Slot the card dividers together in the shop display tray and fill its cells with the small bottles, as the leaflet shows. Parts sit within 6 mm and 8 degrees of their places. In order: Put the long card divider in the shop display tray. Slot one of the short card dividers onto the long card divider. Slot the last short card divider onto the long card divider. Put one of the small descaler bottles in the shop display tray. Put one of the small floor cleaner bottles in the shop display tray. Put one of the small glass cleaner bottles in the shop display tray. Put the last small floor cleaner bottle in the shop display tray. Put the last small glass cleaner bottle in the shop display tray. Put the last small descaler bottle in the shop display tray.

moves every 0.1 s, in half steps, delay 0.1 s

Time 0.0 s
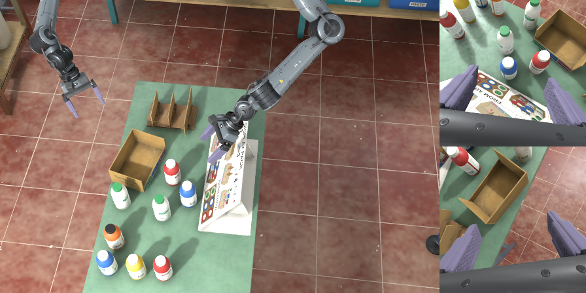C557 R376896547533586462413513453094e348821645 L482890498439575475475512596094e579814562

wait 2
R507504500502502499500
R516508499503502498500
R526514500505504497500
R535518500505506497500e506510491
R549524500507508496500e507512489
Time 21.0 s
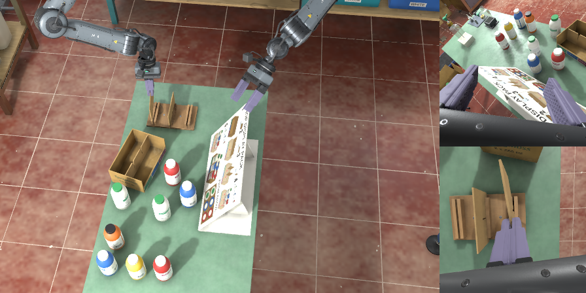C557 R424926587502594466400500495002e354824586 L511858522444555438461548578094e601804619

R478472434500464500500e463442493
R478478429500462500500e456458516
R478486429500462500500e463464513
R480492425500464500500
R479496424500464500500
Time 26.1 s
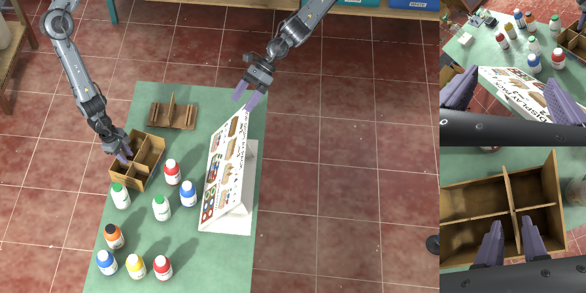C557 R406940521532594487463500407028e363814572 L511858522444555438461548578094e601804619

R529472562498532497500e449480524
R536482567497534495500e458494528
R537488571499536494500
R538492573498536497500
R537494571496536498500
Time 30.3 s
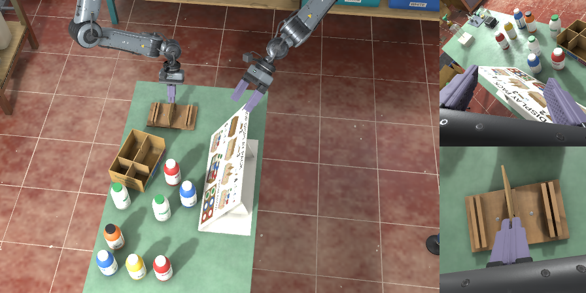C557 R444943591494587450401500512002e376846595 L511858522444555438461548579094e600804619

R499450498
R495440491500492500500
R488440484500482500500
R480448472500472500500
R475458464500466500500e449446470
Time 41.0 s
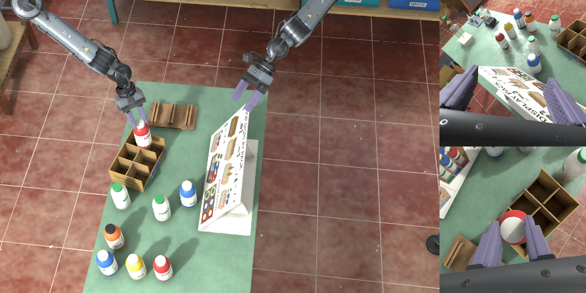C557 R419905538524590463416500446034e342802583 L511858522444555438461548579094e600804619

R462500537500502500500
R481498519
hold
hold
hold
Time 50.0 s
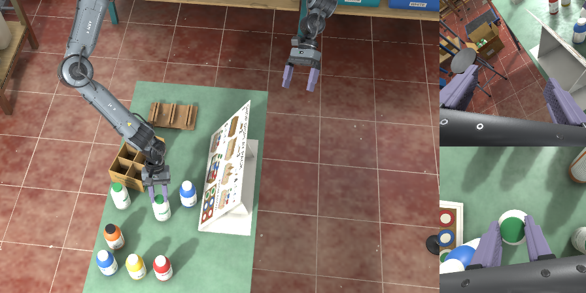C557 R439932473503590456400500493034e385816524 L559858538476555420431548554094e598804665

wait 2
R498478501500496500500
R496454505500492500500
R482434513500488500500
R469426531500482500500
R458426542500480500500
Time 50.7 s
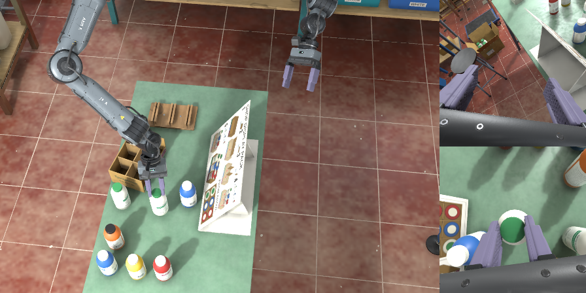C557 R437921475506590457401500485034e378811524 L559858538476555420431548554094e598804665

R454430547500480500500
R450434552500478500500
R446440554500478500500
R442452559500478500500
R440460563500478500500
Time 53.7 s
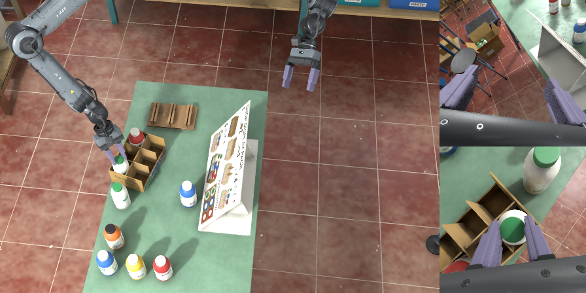C557 R400930513525590464418500442034e347800542 L559858539476555420431548554094e598804665

hold
hold
R500500500500500500518
hold
hold
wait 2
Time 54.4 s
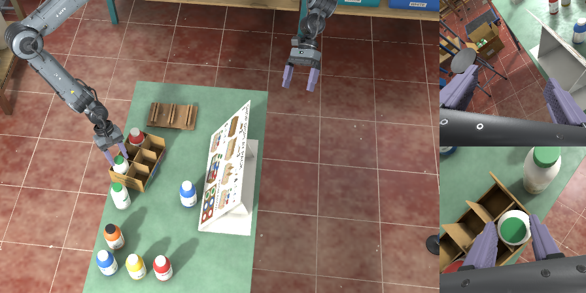C557 R400931513525590464418500442052e347800542 L559858538476555420431548554094e598804665

hold
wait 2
R502478499
R505460497500502500500
R520460490500516500500
R540470485500528500500
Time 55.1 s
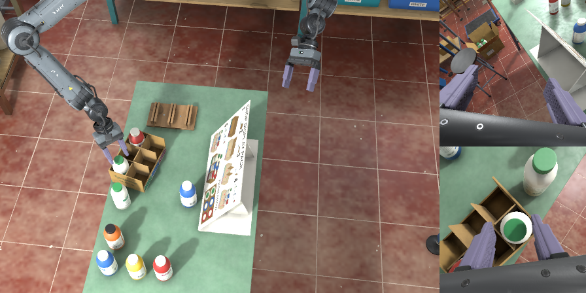C557 R401925513524590463417499444052e345797543 L559858538476555420431548554094e598804665

R553482479500534500500
R554492476500536500500
R555496478500536500500
R555498478500536500500
R554500476500536500500
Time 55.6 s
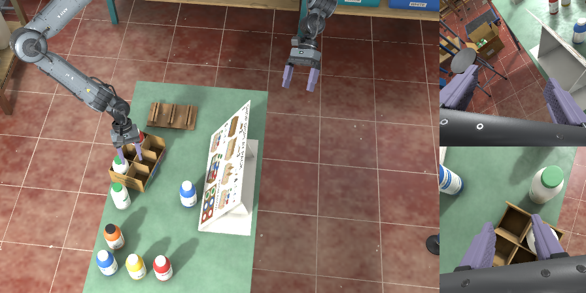C557 R415921507511590458403500474052e351801538 L559858538476555420431548554094e598804665

R554500476500536500500
R555500478500536500500
R555500478500536500500
R555500478501538502500e571542475
R555500478501538502500
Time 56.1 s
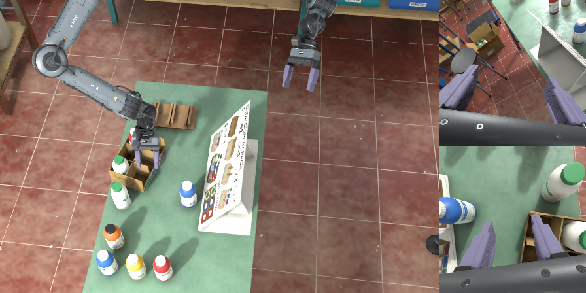C557 R430921501497590456400500508052e365811531 L559858538477555420431548554094e598804665

R556498477500536500500
R553500479500536500500
R552500477500536500500
R555500478501536502500
R555500478501536502500
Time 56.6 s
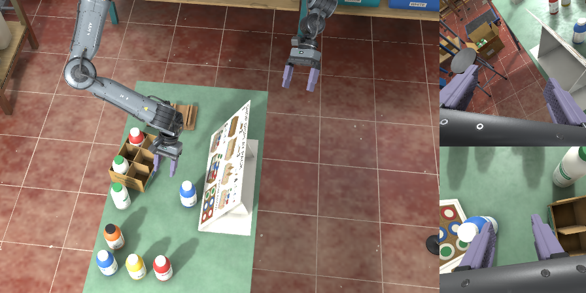C557 R445921495482590460409501542052e387823527 L559858538477555420431548554094e598804665

R556498480500536500500
R553498479498536501500
R553500479498534501500
R550500481500532500500
R540498485500526500500
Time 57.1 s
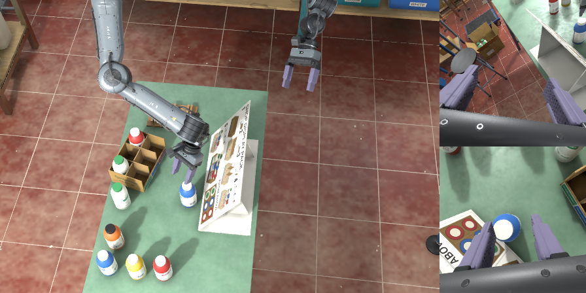C557 R460921489470590469428500570052e412829528 L559858538477555420431548554094e598804665

R523498491500514500500
hold
hold
hold
R494518494
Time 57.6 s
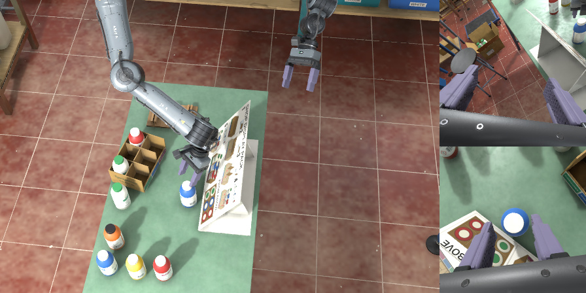C557 R464921488467590472435500576052e422829529 L559859538476555420431548554094e598804665

R489536490
R491540494
R499536498
R500528500
R500520500
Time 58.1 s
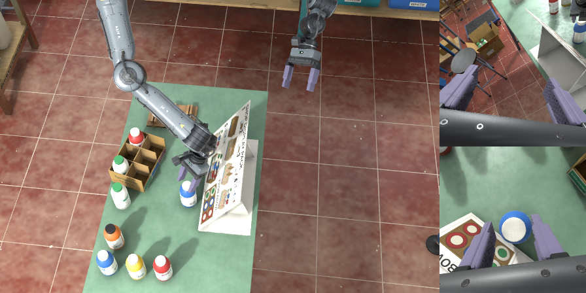C557 R463930486467590472435500576052e424830531 L559858538476555420431548554094e598804665

hold
hold
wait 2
R500500500500500500460
R500500500500500500460
R500500500500500500460
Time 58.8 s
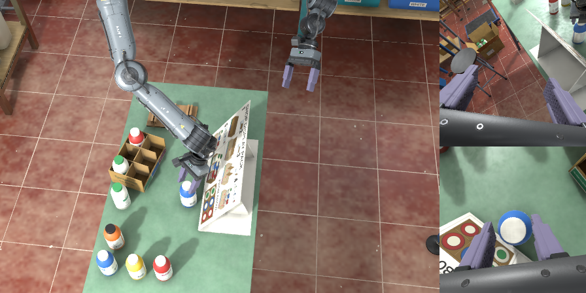C557 R463932486467590472435500576052e425831531 L559858538476555420431548554094e598804665

R500500500500500500460
R500500500500500500466
hold
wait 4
R498484501500492500500
R498468501500482500500
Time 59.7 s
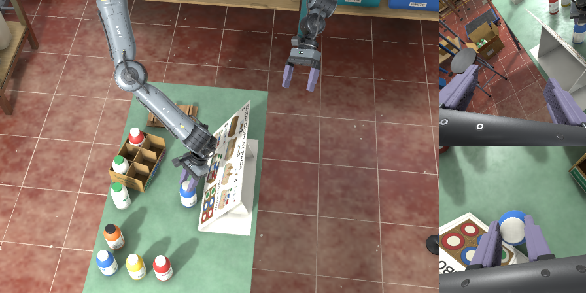C557 R463932486467590472435500576033e425831531 L559858538476555420431548554094e598804665

R494462501500472500500
R488464507500466500500
R482470513498464501500
R479474515499462503500
R477478516501462502500
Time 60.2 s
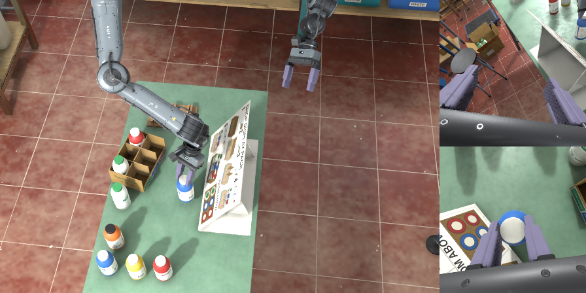C557 R461923488475590464419501559033e410828527 L559858538476555420431548554094e598804665

R477480516502464499500
R475482517500464500500
R477480519500462500500e438464491
R477480519500462500500e439462493
R475482517500464500500e439464496
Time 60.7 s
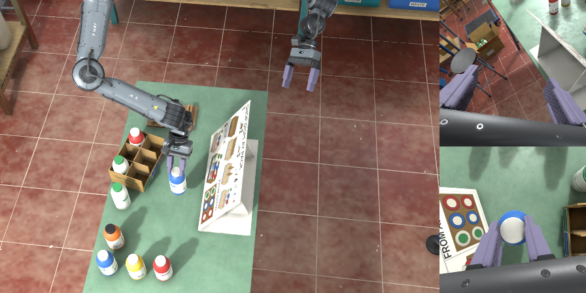C557 R454917493490590457403500523033e392820524 L559858539476555420431548554094e598804665

R474482518500464500500e441462499
R475480520500462500500
R475480517500462500500
R474482518500464500500
R475482520500464500500
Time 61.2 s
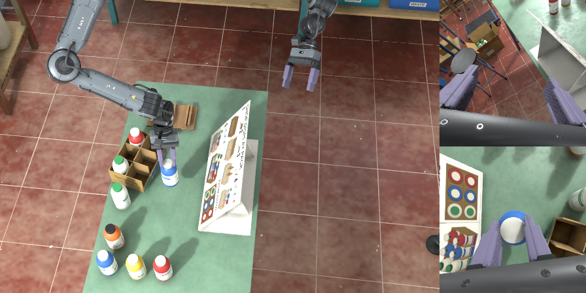C557 R447912498506590456401500487033e375810525 L559858538476555420431548554094e598804665

R477482519500462500500
R475482517500462500500
R474482518500462500500
R475482520500464500500
R475482520500464500500
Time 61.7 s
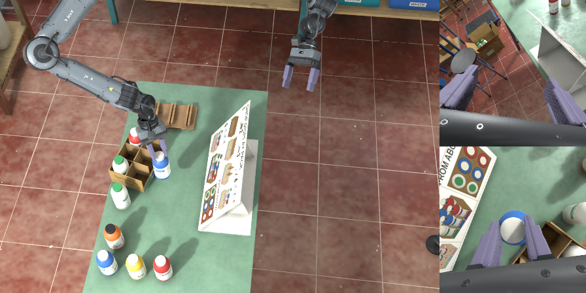C557 R440908504521590461412500453033e361801530 L559858538476555420431548554094e598804665

R473482521500462500500
R472484520500462500500
R475484520500462500500
R475484520500464500500
R473486521500464500500
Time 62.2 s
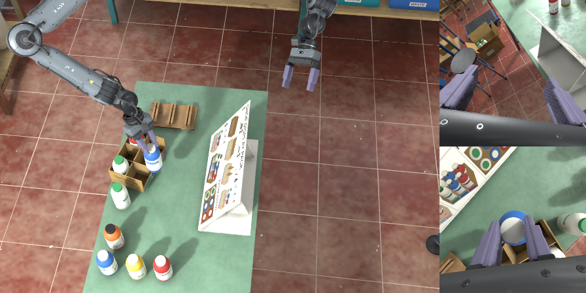C557 R433903510533590471434500425033e349793537 L559858538476555420431548554094e598804665

R473486521500462500500
R473486521500462500500
R472486520500464500500
R471486522500464500500
R473486521500462500500
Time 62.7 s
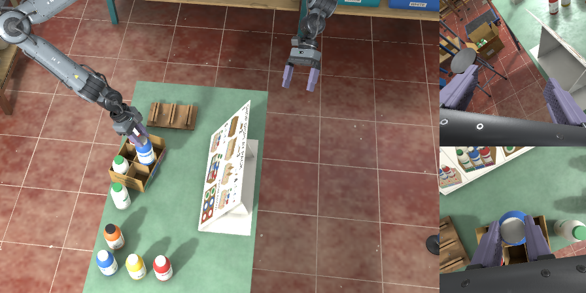C557 R425900516541590485464500407033e342787544 L559858538476555420431548554094e598804665

R473486521500462500500
R472486520500464500500
R470486521500464500500
R472486520500462500500
R473486521500462500500
